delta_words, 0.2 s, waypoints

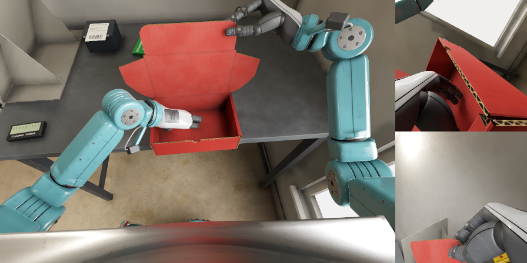R 70 233 397, -95 29 -13, -22 -32 92, 1, tips 16 37 125, 21 54 127, 4 52 126. L -52 501 312, 0 92 39, -100 3 -8, 72, tips 12 -3 124, 19 -93 125, 4 -89 125. Base. Camera 1368, 0 86 51, 100 0 0

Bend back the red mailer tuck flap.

R left 1 down 1 away 2 tipaway 0 close 1t502518492i499488494m500497497 L left 3 down 12 away 1 tipnear 1 tipleft 1 close 4t503497501i502505501m500500500 B500500500
